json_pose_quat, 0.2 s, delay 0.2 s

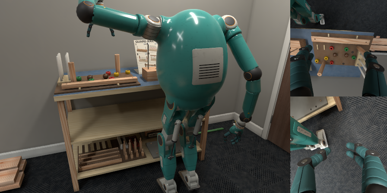R -99 -324 413, 30 13 -94, -24 -95 -21, 39, tips 0 -29 145, 12 28 147, -12 28 147. L 224 473 1151, 0 0 -100, 0 100 0, 126, tips 0 75 145, 12 -74 147, -12 -74 147. Base. Camera -1055 606 1237, 89 -28 -37, -31 -95 -1
{"right": {"position": [-0.099, -0.324, 0.413], "rotation": [0.087, -0.976, 0.138, -0.142], "gripper": 0.039, "thumb": [0.000, -0.029, 0.145], "index": [0.012, 0.028, 0.147], "middle": [-0.012, 0.028, 0.147]}, "left": {"position": [0.224, 0.473, 1.151], "rotation": [0.002, -0.002, -1.000, -0.001], "gripper": 0.126, "thumb": [0.000, 0.075, 0.145], "index": [0.012, -0.074, 0.147], "middle": [-0.012, -0.074, 0.147]}, "base": [0.000, 0.000, 0.000]}

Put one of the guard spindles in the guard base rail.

{"right": {"gripper": 0.040, "index": [0.012, 0.028, 0.146], "middle": [-0.012, 0.028, 0.146]}, "left": {"position": [0.223, 0.474, 1.151], "rotation": [0.000, -0.002, -1.000, -0.001]}, "base": [0.008, -0.007, -0.002]}
